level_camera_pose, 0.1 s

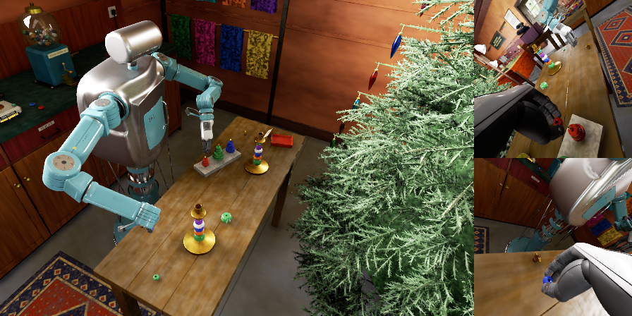R -274 946 696, 0 100 0, -20 0 98, 11, tips 15 33 124, 24 59 126, 6 60 125. L -96 878 1105, 0 100 0, -23 0 97, 12, tips 15 -33 124, 24 -60 125, 6 -60 125. Base. Camera 1010, 4 64 77, 100 -6 0
R431736424500600500480500598011t500500500i500500500m500500500 L476720526500600500477500597012t500500500i500500500m500500500 B500500500

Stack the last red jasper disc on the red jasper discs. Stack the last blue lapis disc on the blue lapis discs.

R431736424500600500480500598000t500506499i499497499m500498499 L476720526500600500477500597000t501495499i500502499m500502499
